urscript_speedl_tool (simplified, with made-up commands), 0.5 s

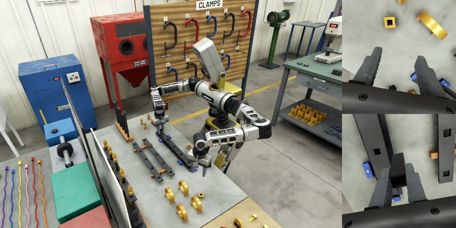R -110 907 1215, -1 100 -1, -84 -1 -54, 20. L 108 856 786, 0 100 0, -85 0 53, 50. Base. Camera 1019, -2 53 85, 100 4 0

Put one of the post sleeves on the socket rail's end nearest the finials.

right: speedl(in_tool([-0.138, -0.080, -0.004, 0.01, -0.01, 0.05]), a=5)
right: rq_move(254)
left: speedl(in_tool([0.031, -0.048, 0.037, 0.00, -0.01, -0.53]), a=5)
left: rq_move(139)
set_base([0.000, 0.000, 0.000])
